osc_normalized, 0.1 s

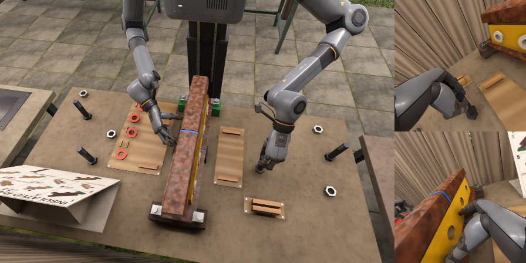R 442 -48 112, -2 87 -50, 99 -3 -10, 95, tips 17 -10 123, 28 99 125, 6 104 125, -13 40 66. L 521 279 121, 1 -8 -100, -100 0 -1, 15, tips 17 -29 123, 25 -60 125, 6 -61 124, -14 -42 57. Base. Camera 840 87 795, -51 -8 -86, -15 99 0

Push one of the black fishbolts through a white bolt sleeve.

[0.000, 0.000, 0.000, 0.000, 0.000, 0.000, -0.67, 0.000, 0.000, 0.000, 0.000, 0.000, 0.000, 0.000, 0.000, 0.000, 0.000, 0.000, 0.000, 0.002, -0.036, -0.042, 0.003, 0.002, -0.003, 0.99, 0.000, 0.000, 0.000, 0.000, 0.000, 0.000, 0.000, 0.000, 0.000, 0.000, 0.000, 0.000, 0.000, 0.000, 0.000]
